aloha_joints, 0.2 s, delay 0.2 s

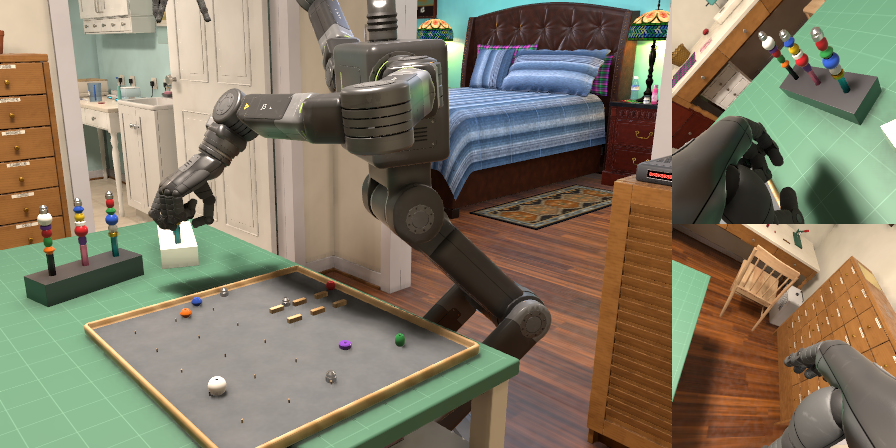R joints 3 128 31 92 120 -77 21, 417 -370 479, 0 0 -100, 100 0 0, 96, tips 15 -12 123, 21 106 124, 4 106 125, -13 107 122, -28 104 102. L joints 88 63 -91 125 48 -78 78, 462 256 105, 0 1 -100, -98 -20 0, 13, tips 17 -27 106, 17 -67 108, 7 -43 74, -10 -40 66, -21 -39 60. Torso joints 259. Base. Camera 479 1350 423, -24 -93 -28, -97 26 -1
[1.537, 1.097, -1.580, 2.174, 0.840, -1.355, 1.366, 0.14, 0.017, -0.027, 0.106, 0.017, -0.067, 0.108, 0.007, -0.043, 0.074, -0.010, -0.040, 0.066, -0.021, -0.039, 0.060, 0.055, 2.241, 0.541, 1.600, 2.092, -1.344, 0.360, 1.00, 0.015, -0.012, 0.123, 0.021, 0.106, 0.124, 0.004, 0.106, 0.125, -0.013, 0.107, 0.122, -0.028, 0.104, 0.102, 0.259, 0.000, 0.000, 0.000]

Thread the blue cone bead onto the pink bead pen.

[1.405, 1.280, -1.617, 2.096, 0.747, -1.099, 1.251, 0.14, 0.018, -0.027, 0.106, 0.017, -0.067, 0.108, 0.007, -0.044, 0.073, -0.010, -0.041, 0.066, -0.021, -0.039, 0.059, 0.055, 2.242, 0.541, 1.599, 2.092, -1.345, 0.359, 1.00, 0.015, -0.012, 0.123, 0.021, 0.106, 0.124, 0.004, 0.106, 0.125, -0.013, 0.107, 0.122, -0.028, 0.104, 0.102, 0.259, 0.000, 0.000, 0.000]
